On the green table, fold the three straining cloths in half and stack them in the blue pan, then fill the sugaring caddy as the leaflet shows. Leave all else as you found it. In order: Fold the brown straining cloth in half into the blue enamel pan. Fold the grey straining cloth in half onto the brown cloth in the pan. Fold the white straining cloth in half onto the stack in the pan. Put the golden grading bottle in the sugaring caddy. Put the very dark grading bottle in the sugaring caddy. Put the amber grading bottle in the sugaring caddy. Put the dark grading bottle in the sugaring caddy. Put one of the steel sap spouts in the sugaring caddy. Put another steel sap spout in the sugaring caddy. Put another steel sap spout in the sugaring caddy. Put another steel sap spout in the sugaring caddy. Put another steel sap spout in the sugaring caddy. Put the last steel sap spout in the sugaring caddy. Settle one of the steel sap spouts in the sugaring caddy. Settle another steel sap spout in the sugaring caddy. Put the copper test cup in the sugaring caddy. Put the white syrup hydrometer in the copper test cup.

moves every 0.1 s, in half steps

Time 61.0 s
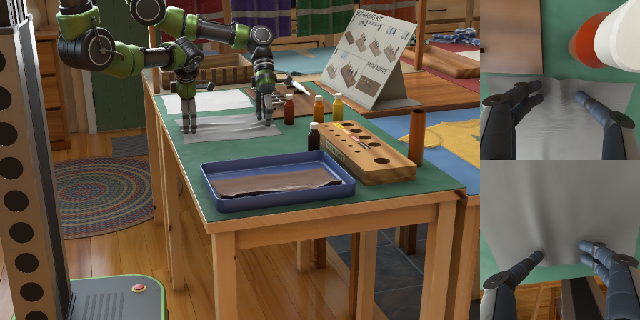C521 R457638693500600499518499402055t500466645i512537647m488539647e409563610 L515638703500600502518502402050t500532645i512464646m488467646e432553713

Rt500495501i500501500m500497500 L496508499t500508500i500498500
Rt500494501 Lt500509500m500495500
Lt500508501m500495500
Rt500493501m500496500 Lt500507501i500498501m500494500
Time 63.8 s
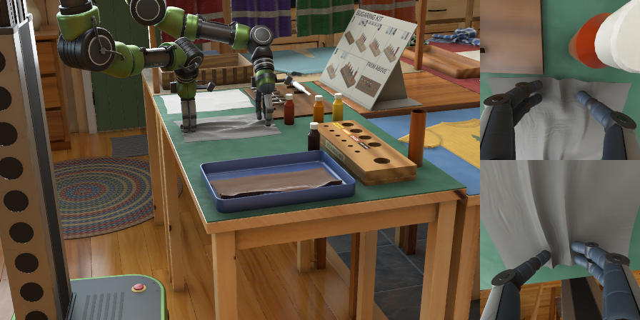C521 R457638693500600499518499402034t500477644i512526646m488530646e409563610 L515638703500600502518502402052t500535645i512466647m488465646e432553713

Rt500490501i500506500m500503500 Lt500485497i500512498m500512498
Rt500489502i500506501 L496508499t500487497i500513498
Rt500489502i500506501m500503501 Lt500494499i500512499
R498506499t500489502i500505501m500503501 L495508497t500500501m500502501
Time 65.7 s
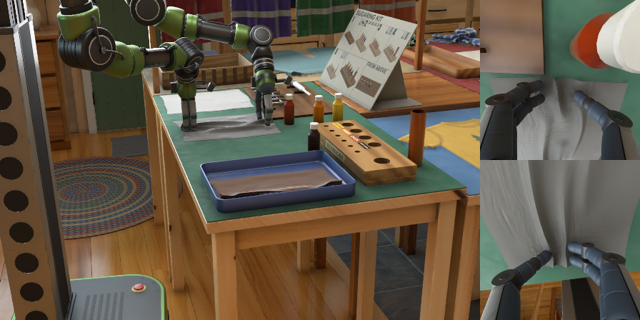C521 R458638693500600499518499402026t500478644i512520645m488522645e409563610 L515638704500600502518502402044t500530645i512467647m488469647e431553713

Ri500501501m500499501 Lt500509501i500505500m500498500
Rt500498501 Lt500508501m500499500
Lm500501500
Rm500500501 Li500505500m500501500
Li500506499
hold
Rt500497502 L496508495t500505501
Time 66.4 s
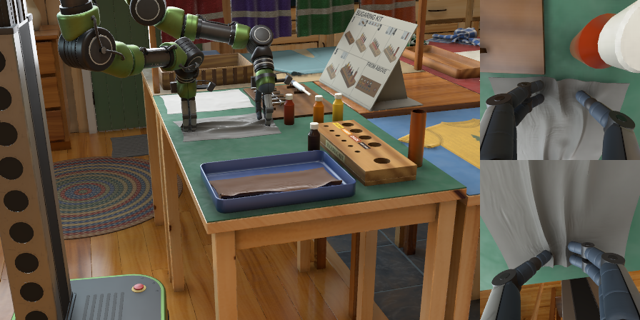C521 R458638693500600499517499402026t500478644i512520646m488521646e409563610 L515638704500600502518502402047t500533645i512469647m488469647e431553713

hold
Rt500497501 L496506495t500506501i500503500
R498500496i500501501 L495498497i500501500
R496490495t500497501i500502501m500501501 L495488497t500506501
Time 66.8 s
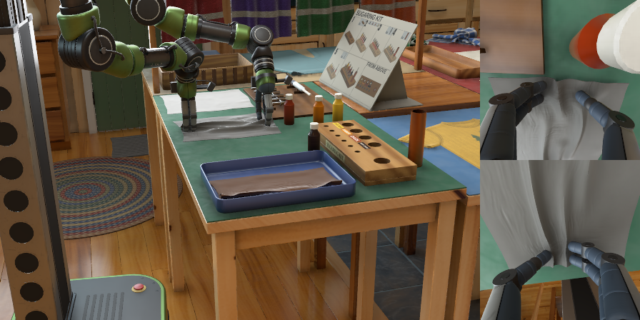C521 R458638693500600499518499402026t500478644i512521646m488521646e409563610 L515638703500600502518502402046t500533645i512472646m488468647e432553713

R497478498m500502500 L495478497i500499500
R496466495i500499500m500501500 L496468495t500497500i500501500m500504500
R499462487500498500500t500501500i500500499 L497464486500496500500t500495499i500500501
R501466474500496500500t500503500i500499500m500498500 L498466474500494500500t500491499i500503500m500505500
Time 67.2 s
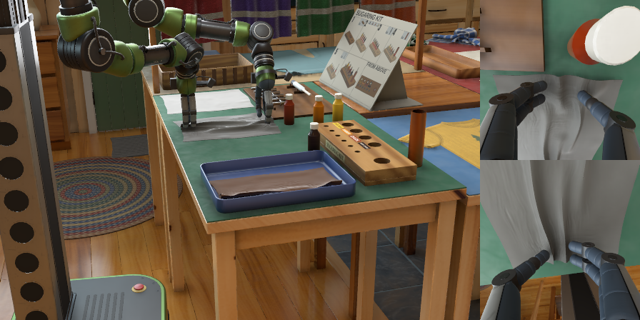C521 R458634692500600499518499402029t500475645i512521647m488522646e408563609 L515634703499600502518502402046t500535646i512472646m488471647e429555713

R506472460500494500500t500504499i500497499m500497499 L501472460500492500500t500494499i500503500m500504500
R508478450500492500500t500503500i500498500m500498500 L503478446t500495500i500505500m500505500
R510486444t500504499i500497499m500497499 L506486441500494500500t500495500i500504500m500505500
R510494444500494500500t500508497i500494498m500494498 L506492441t500495500i500505500m500505500
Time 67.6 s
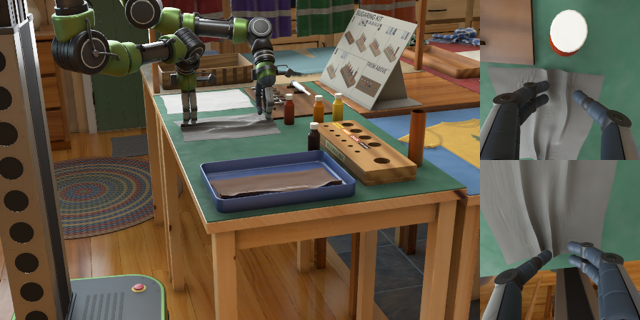C521 R459631686500600499521499402023t500480645i512519646m488520646e405564605 L516631696499600502521502402034t500528645i512477647m488476647e428555710

R510504444t500501500i500499500m500499500 L506502441t500495500
R510512444t500504499i500497500m500497500 L508510442t500495500i500504500m500504500
R510520451t500498501i500502501m500502501 L506516449t500495500
R508526457t500504499i500496499m500497499 L506522456t500498499m500502499
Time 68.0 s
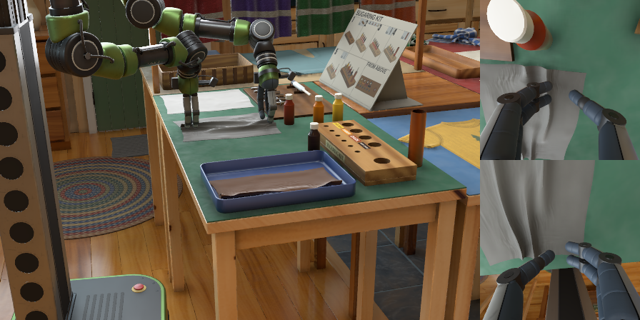C521 R460632677500600499523499403016t500484644i512517646m488517645e403564601 L517632687499600502522502403024t500522645i512481647m488481647e430554708

R505530472t500499501i500500501m500500501 L504526469t500491497i500507498m500508498
R501532481t500504499i500496499m500496499 L501530481t500497499i500502499m500503499
R500530490t500496502i500503501m500502501 L500530490t500493498i500505498m500505498
R499526494m500502501 L498526496t500503502i500497501m500497501
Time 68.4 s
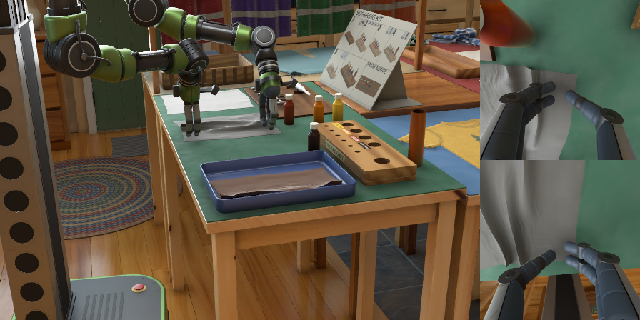C521 R461636674500600499523499403013t500485644i512515645m488515645e402564601 L518636683499600502522502403014t500516644i512485645m488486645e432553706

hold
hold
R498504499
hold
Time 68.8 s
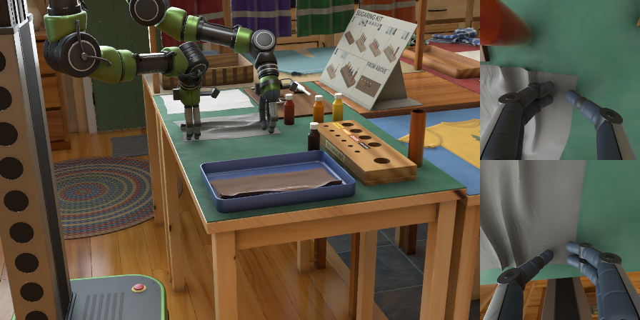C521 R461638673500600499523499403019t500482645i512517646m488517646e402564601 L518638683499600501522502403018t500517645i512482646m488483646e433552706

hold
Ri500501501m500501501 Lt500503501
L498504499
Rt500498500m500502501 Lt500504501
Ri500502501
R498502499
Lt500505502
hold
R498504499m500503501 Lt500506502
Ri500503501
Rt500500501 Li500499501
Lt500507502
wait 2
R499504497 Lt500507502
R500504493 L499504497
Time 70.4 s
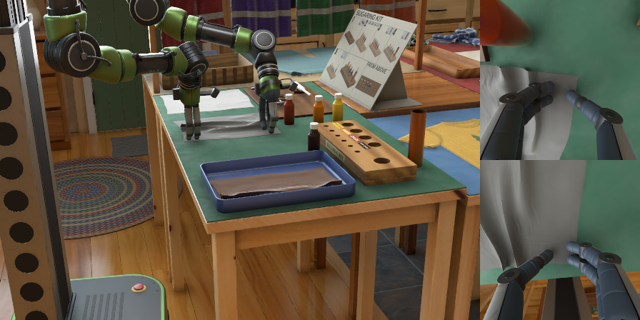C521 R461638674500600499523499403020t500481646i512518647m488518647e402564601 L518638683499600501522501403018t500518645i512483647m488483646e434552706

R501504491 L499504494t500508502
R503504485t500499500 L501504491t500508503i500498501
R504504481 L502504487
R504504476 L503504482
